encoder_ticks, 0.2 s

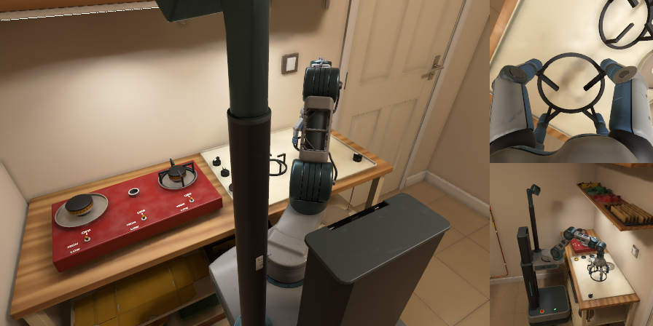R joints 55 -16 25 84 0 71 -35, 489 -404 109, 1 0 -100, 100 -7 1, 139, tips 0 -79 158, 79 0 159, 0 79 159, -79 0 159. Torso joints 553. Base. Camera -341 304 711, 74 -35 -57, -45 -89 -3
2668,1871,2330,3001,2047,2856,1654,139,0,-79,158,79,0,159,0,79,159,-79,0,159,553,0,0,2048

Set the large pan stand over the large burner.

2640,1825,2235,3100,2054,2860,1716,124,0,-31,155,5,0,145,0,4,145,-4,0,144,553,0,0,2048
